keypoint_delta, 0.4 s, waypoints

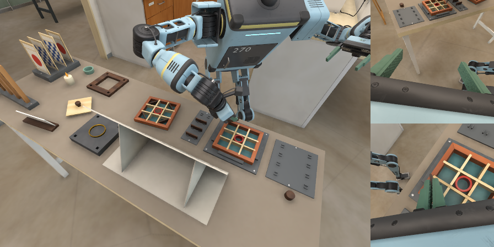R 200 542 509, 63 75 17, 27 0 -96, 4. L 686 425 731, -70 52 -49, -47 17 86, 110. Base. Camera 623, 1 75 66, 100 -1 0

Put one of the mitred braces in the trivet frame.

R502518498500500497498500505 L500500500 B500500500
